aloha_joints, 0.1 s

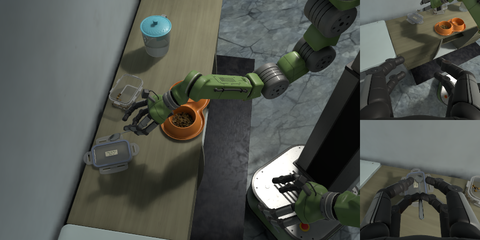R joints 12 -1 54 66 11 -73 127, 704 -370 112, 78 -32 -54, -43 -90 -9, 22, tips 18 -19 146, 18 19 147, -18 6 143, -18 -7 142. L joints 10 3 75 57 113 -150 102, 560 102 227, 25 -68 -69, -94 -34 -1, 64, tips 18 40 147, 18 -40 147, -18 -40 146, -18 40 146. Torso joints 691. Camera 969 273 1128, -33 -46 -82, -81 59 0
[0.180, 0.049, 1.312, 1.001, 1.971, -2.614, 1.777, 0.51, 0.018, 0.040, 0.147, 0.018, -0.040, 0.147, -0.018, -0.040, 0.146, -0.018, 0.040, 0.146, 0.213, -0.024, 0.942, 1.153, 0.187, -1.276, 2.214, 0.17, 0.018, -0.019, 0.146, 0.018, 0.019, 0.147, -0.018, 0.006, 0.143, -0.018, -0.007, 0.142, 0.691]

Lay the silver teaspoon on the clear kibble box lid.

[0.180, 0.049, 1.311, 1.001, 1.971, -2.614, 1.776, 0.51, 0.018, 0.040, 0.147, 0.018, -0.040, 0.147, -0.018, -0.041, 0.146, -0.018, 0.041, 0.146, 0.143, 0.037, 0.793, 1.121, -0.140, -1.007, 2.310, 0.17, 0.018, -0.019, 0.147, 0.018, 0.019, 0.147, -0.018, -0.012, 0.132, -0.018, 0.012, 0.131, 0.691]
